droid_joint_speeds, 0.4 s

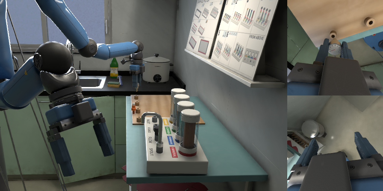R joints 42 -5 126 -1 -93 1, 377 -485 201, 34 -32 -88, -68 -73 0, 94. L joints 37 32 63 0 -94 -69, 513 544 104, 1 0 -100, -52 -85 0, 32. Torso joints 824. Base. Camera 455 -972 486, 6 96 -28, 100 -6 2

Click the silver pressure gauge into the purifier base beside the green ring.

[0.00, 0.00, 0.00, 0.00, 0.00, 0.00, 0.00, -0.34, -0.27, 0.60, 0.00, -0.34, 0.50, 0.75, 0.000, 0.000, 0.000, 0.000]
